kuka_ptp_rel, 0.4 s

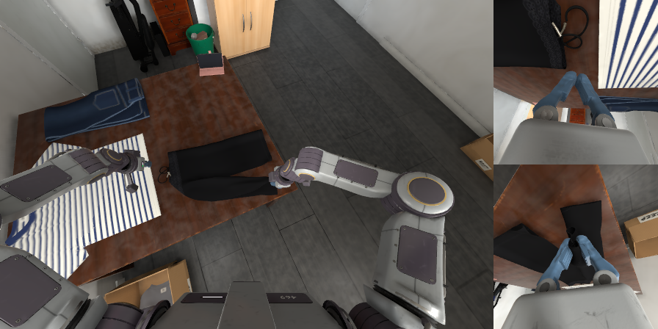R joints 95 31 72 102 60 0 -114, 393 -108 693, 9 22 -97, -99 -5 -11, 3. L joints 135 39 1 98 16 -13 -43, 447 387 735, 34 -2 -94, 7 100 0, 0. Torso joints 308. Base. Head 0 69. Camera 216 0 1325, 36 0 -93, 0 -100 0

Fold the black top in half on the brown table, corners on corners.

R: PTP_REL {A1 -4.73, A2 1.21, A3 -3.57, A4 5.32, A5 -6.74, A6 21.01, A7 2.13}
R: GRIP(0.9)
L: PTP_REL {A1 0.07, A2 -0.01, A3 -0.02, A4 0.03, A5 0.02, A6 -0.03, A7 0.00}
